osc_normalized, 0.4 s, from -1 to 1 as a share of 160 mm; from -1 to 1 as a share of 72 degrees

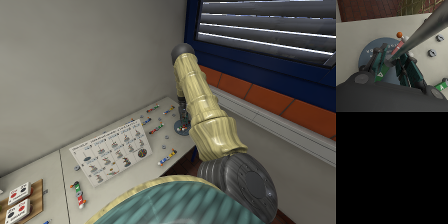R 517 -623 81, -54 34 -77, 54 84 0, 31. Base. Head -42 43. Camera 112 -56 841, 54 -49 -68, -67 -74 0

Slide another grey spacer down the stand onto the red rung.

[0.009, -0.003, 0.006, 0.000, 0.000, 0.000, 0.17, 0.000, 0.000, 0.000, 0.000, 0.000]
